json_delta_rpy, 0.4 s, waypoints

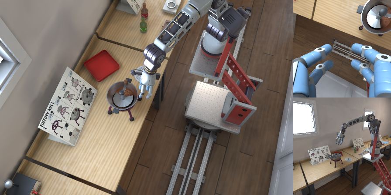R 408 571 468, 10 33 -94, 36 -89 -27, 37, tips 18 -27 147, 18 26 147, -18 26 147, -18 -26 147. Base. Camera 156 1130 1703, 17 -39 -91, -94 -35 -2

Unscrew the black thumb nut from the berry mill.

{"arm": {"position": {"x": 93.0, "y": -33.3, "z": -82.0}, "rotation": {"roll": -8.0, "pitch": 5.5, "yaw": -24.0}, "grip": 0.30, "index": {"index_x": 0.0, "index_y": 0.3, "index_z": 0.1}, "middle": {"middle_x": 0.0, "middle_y": 0.3, "middle_z": 0.1}, "ring": {"ring_x": 0.0, "ring_y": -0.3, "ring_z": 0.1}}, "base": {"forward": 0.0, "left": -0.2, "turn_left": 0.0}}
